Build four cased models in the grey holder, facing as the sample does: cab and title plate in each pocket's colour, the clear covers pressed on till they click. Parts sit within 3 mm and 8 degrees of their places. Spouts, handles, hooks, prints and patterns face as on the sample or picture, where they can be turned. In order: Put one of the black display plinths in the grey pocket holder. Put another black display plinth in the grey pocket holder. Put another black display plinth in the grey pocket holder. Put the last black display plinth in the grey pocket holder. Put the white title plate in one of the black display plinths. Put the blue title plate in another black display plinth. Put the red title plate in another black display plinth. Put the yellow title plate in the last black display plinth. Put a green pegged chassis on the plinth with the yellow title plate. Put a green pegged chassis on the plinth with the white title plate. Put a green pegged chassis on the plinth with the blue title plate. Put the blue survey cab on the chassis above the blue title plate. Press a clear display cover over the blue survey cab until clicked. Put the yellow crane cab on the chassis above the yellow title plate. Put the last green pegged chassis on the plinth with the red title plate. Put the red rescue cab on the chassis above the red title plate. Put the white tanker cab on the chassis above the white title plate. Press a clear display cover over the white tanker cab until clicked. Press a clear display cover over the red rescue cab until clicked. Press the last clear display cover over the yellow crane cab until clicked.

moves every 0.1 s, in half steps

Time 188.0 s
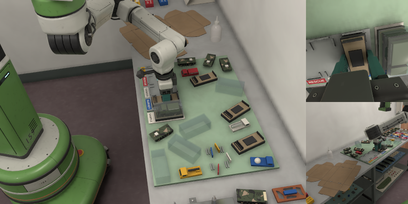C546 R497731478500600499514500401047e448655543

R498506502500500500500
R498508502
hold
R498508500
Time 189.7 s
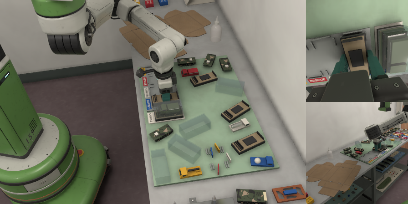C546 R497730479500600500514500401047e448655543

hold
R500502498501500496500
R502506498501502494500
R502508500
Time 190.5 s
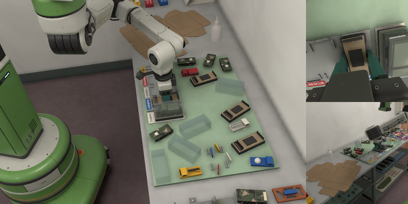C546 R497732478503600500513500401047e447656543

hold
R500500500500500500510
R500500500500500500509
hold
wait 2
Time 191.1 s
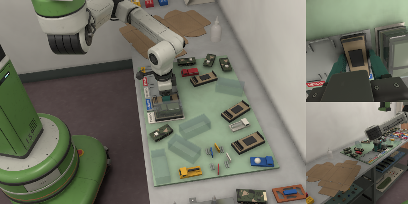C546 R497732478503600500513500401056e447656543

hold
R498498500
R498482500
R500462500
R500436500
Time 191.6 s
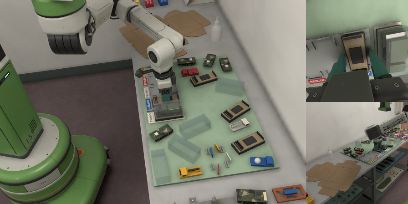C546 R497729478503600500513500401056e447654544

R502420500e507450509
R505422497e511452508
R512434490500498500506e522462502
R531460475500496500500e548480494
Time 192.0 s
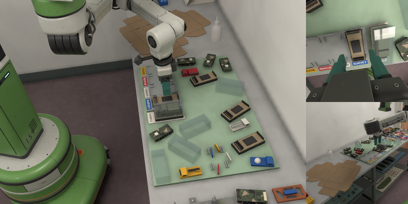C546 R498713477503600500514500401056e450645545

R552484460500494502500
R573498444500490502500
R589500432500488500500
R596500425500486500500
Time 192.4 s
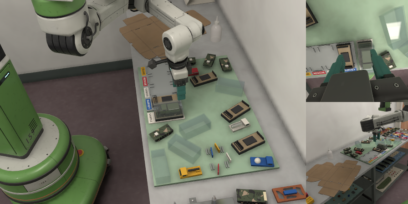C546 R513711466502600501520500402062e471646537

R596500423498486500500e609506433
R598498424498488500500
R598498424500488500500
R598500424500486500500
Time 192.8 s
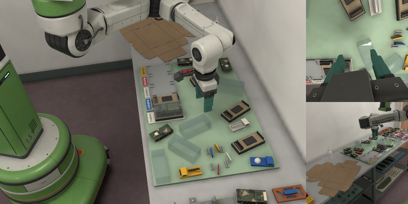C546 R534711450501600500530500405062e493648521

R598502424500486500500e580500412
R600506426498488500500e572498409
R598514426498488498500e563504407
R589542432500488498500e550520407
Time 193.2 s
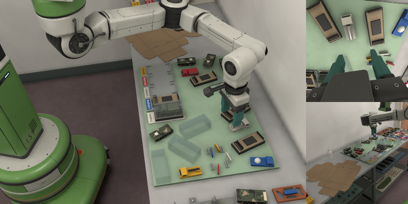C546 R555712433500600500539500408062e509649501

R577564442500490498500e537534413
R555564461500494498500e524530433
R534548477498496498500
R518524491
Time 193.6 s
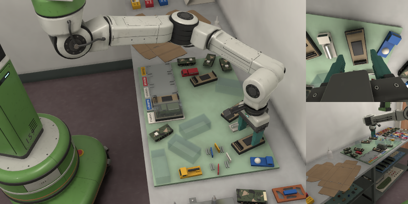C546 R567724423500600500544500410062e515655486

R506508499
hold
hold
hold
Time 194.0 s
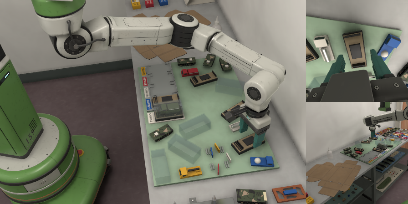C546 R568725423500600499544499410062e515655486

R498514502502500500500
R495530503
R498538502
R500532502500500500476
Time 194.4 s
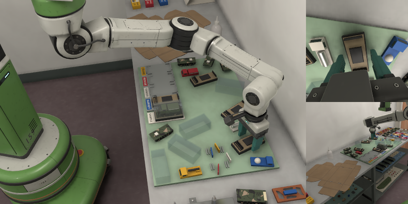C546 R568732423500600500544500410062e515658485

R498520500
R498508500
hold
R500500500
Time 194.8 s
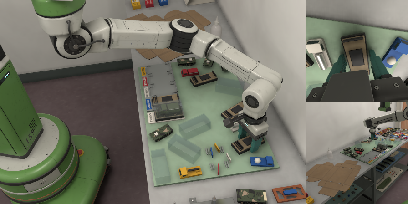C546 R568733423500600500544500410052e514660485

hold
hold
hold
hold
R495482505
